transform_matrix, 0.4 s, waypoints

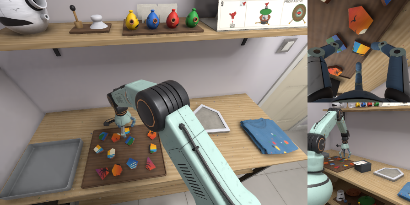R 512 306 54, -1 0 -100, 100 -7 -1, 75, tips 0 -52 147, 36 21 144, -36 21 144. Base. Head -8 45. Camera 54 199 717, 70 -10 -71, -14 -99 0
matrix: 0.070 0.997 -0.008 0.512 0.998 -0.070 0.002 0.306 0.002 -0.008 -1.000 0.054; gripper: 0.075; thumb: 0.000 -0.052 0.147; index: 0.036 0.021 0.144; middle: -0.036 0.021 0.144
base: 0.000 0.000 0.000
head: -0.139 0.786

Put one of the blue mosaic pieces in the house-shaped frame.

matrix: 0.067 0.998 -0.002 0.520 0.998 -0.067 0.002 0.303 0.002 -0.002 -1.000 0.045; gripper: 0.052; thumb: 0.000 -0.035 0.136; index: 0.028 0.016 0.134; middle: -0.028 0.016 0.134
